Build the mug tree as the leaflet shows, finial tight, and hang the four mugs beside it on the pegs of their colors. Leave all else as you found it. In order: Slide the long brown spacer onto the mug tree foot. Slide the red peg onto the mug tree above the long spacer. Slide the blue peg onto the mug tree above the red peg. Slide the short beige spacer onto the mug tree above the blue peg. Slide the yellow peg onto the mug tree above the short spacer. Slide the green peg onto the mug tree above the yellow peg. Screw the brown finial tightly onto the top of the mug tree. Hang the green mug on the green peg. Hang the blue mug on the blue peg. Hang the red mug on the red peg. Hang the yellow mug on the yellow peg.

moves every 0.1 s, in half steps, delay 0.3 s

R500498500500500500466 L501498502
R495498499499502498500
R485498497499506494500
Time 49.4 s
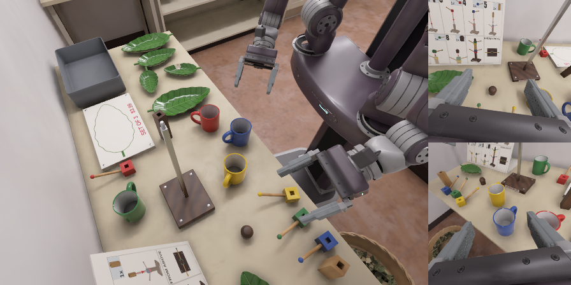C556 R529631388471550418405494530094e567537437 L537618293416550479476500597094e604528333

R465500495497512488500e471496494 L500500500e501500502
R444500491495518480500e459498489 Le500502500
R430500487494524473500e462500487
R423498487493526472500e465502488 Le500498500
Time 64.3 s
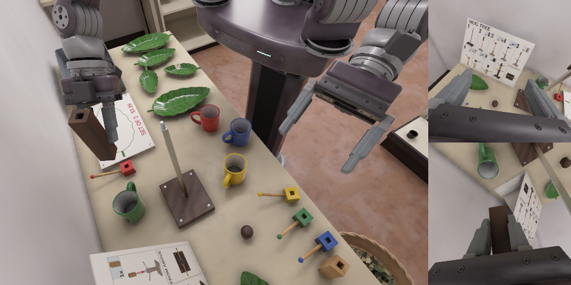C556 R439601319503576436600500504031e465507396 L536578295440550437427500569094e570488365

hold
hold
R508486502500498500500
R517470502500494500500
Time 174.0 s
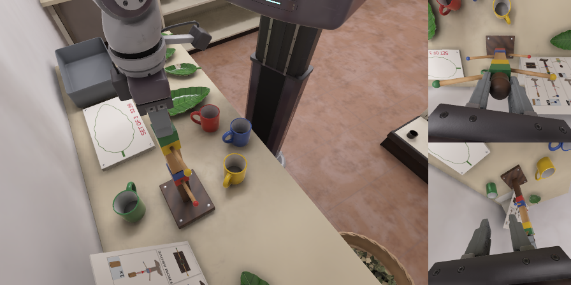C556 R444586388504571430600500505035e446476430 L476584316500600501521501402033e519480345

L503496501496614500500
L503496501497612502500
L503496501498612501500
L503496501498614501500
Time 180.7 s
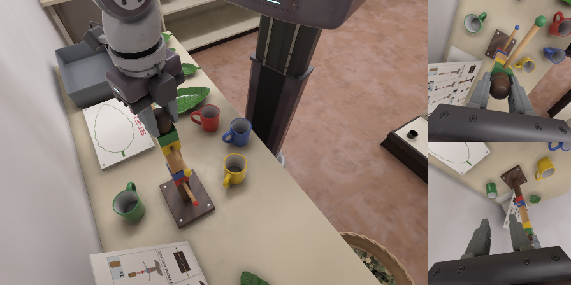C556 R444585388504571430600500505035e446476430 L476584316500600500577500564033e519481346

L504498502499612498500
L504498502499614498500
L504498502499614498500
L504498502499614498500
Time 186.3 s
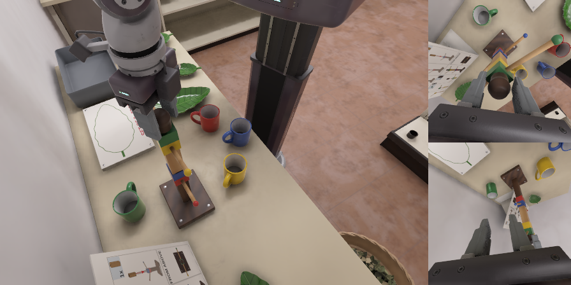C556 R444585388504571430600500505035e446476430 L476584316500600500535500594047e519480346

L503500501501454502500
hold
L503500501500500500500
hold
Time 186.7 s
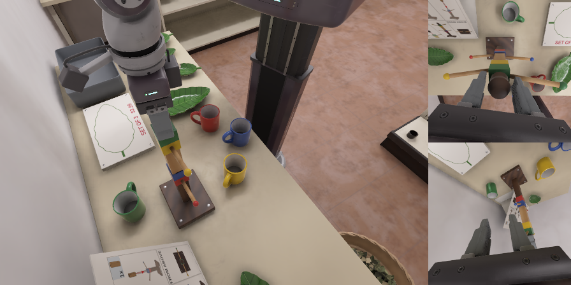C556 R444585388504571430600500505035e446476430 L476584316500600500465500594047e519480346

L503498501500500500460
L503498501500500500460
L503498501500500500462
hold
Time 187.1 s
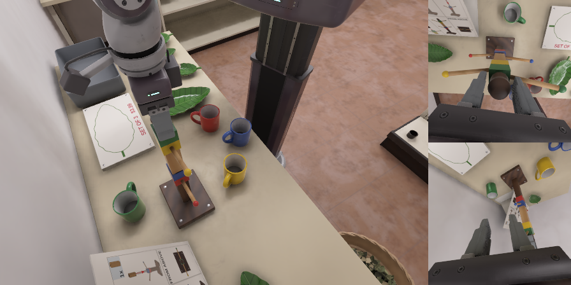C556 R444585388504571430600500505035e446476430 L476585316500600500464500593047e519481346

L503498501500526500500
L503498501500568500500
L503498501500600500500
L503498501499612498500
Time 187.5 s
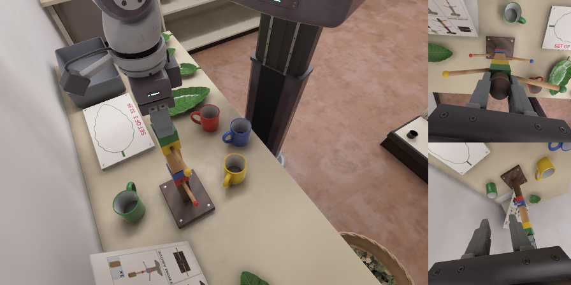C556 R444585388504571430600500505035e446476430 L476585316500600500466500594033e519481346

L503498501499614498500
L503498501498614501500
L503498501498614501500
L504498502497614499500
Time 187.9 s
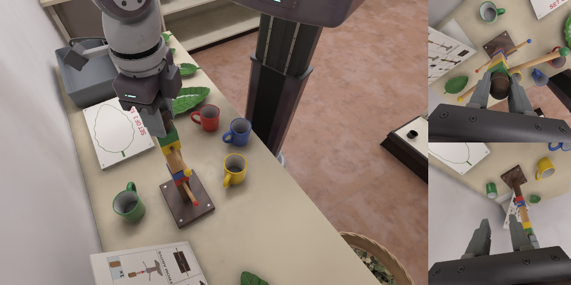C556 R444585388504571430600500505035e446476430 L476585316501600500536500593033e519481346

L504498502497614499500
L504498502500614500500
L504498502500614500500
L504498502499614498500
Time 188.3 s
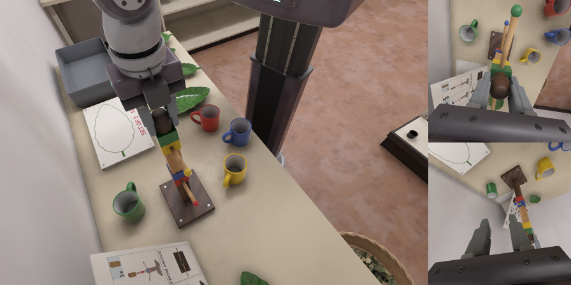C556 R444585388504571430600500505035e446476430 L476585316500600499596500528033e519481346

L504498502499614498500
L504498502499612498500
L504498502499614498500
L504498502498614497500
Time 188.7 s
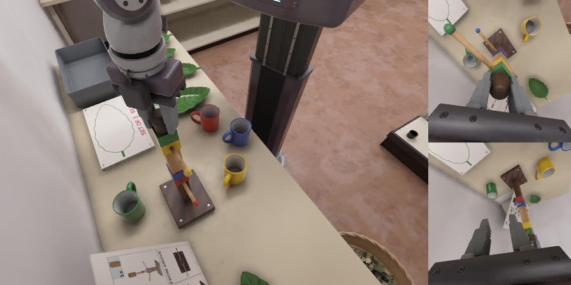C556 R444585388504571430600500505035e446476430 L476585316500600500591500458033e519481346

L504498502496614498500
L504498502497614499500
L503496501497614499500
L503496501496614498500
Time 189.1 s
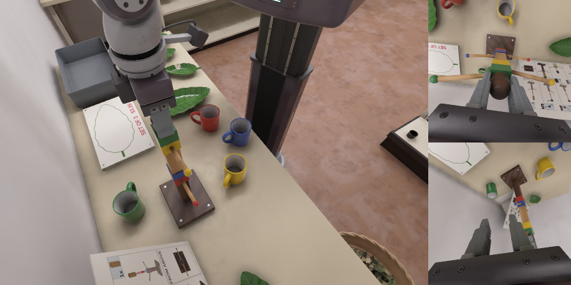C556 R444585388504571430600500505035e446476430 L476585316500600501531501405033e519481346

L503496501496614500500
L503496501497614502500
L503496501498614501500
L503496501498614501500
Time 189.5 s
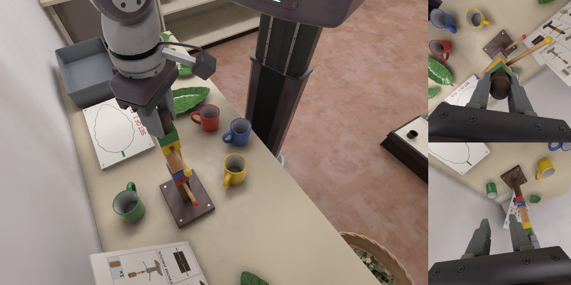C556 R444585388504571430600500505035e446476430 L476585316501600501443501418033e519481346

L503496501498614501500
L503496501498614501500
L503496501498614501500
L503496501498614501500
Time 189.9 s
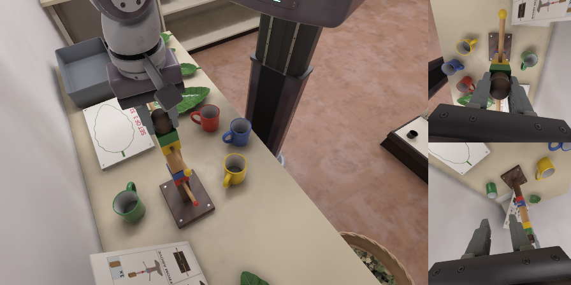C556 R444585388504571430600500505035e446476430 L476585316501600500403501476033e519481346

L503496501498590501500
L503496501498546501500
hold
hold
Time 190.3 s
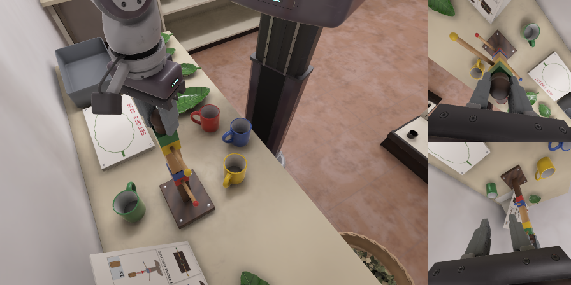C556 R444585388504571430600500505035e446476430 L476585316500600500419500558033e519481346

hold
hold
L504494502
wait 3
L504494502500500500514
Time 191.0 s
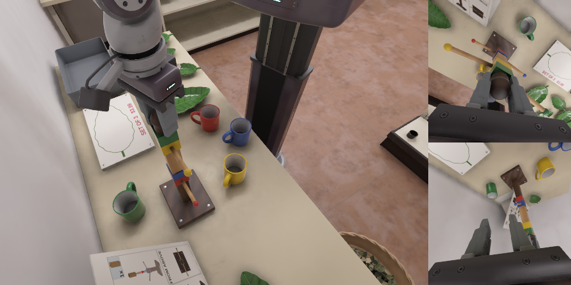C556 R444585388504571430600500505035e446476430 L476585316500600499422500563033e519481346

hold
hold
hold
L502500499500492500500
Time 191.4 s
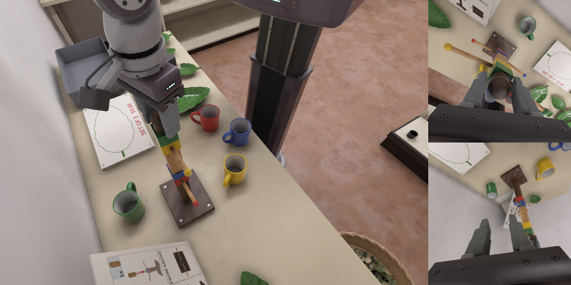C556 R444585388504571430600500505035e446475430 L476584316500600499422500563047e519481346

L503498498500454500500
L504498500501414502500
L504498502501392502500
L504498502501388502500
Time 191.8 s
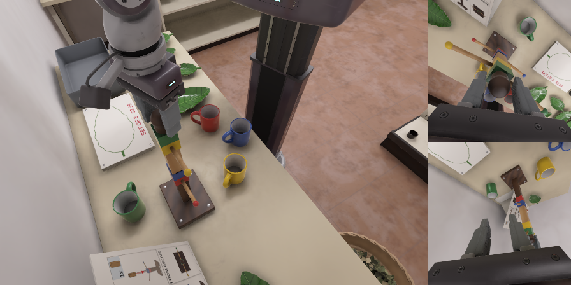C556 R444585388504571430600500505035e446476430 L476584316500600499419501559047e519481346

L503498501501390502500
L503498501501388502500
L503500501500388500500
L503498501500388500500
